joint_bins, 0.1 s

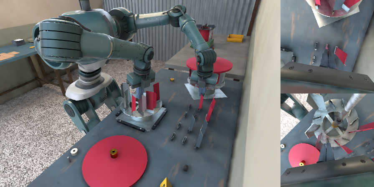R joints 107 29 -114 119 -72 66 -73, 323 -69 166, -19 7 -98, 44 90 -2, 0. L joints 100 17 -126 71 -77 72 139, 546 162 105, -1 21 -98, 100 -1 -1, 0. Torso joints 407. Base. Camera 663 -596 561, -46 72 -52, 86 51 -6

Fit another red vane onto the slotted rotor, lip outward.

130 131 126 136 125 123 152 1 134 133 131 137 129 131 116 1 128 128 128 128
